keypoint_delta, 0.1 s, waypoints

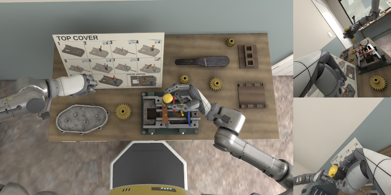R 69 783 135, -99 3 -15, -15 3 99, 23, tips 16 32 133, 26 71 136, 7 71 136, -11 47 60. L -215 855 184, 33 94 8, -89 34 -31, 0, tips 22 -48 87, 19 -51 134, 6 -47 80, -11 -43 72. Base. Camera 1051, -1 98 18, 100 1 0

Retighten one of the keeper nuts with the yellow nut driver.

R501501489492498539502497510t502538483i496477491m500480490r500500500 L500500500499501501499501501t500500501i500500500m500500501r500500500 B500500500
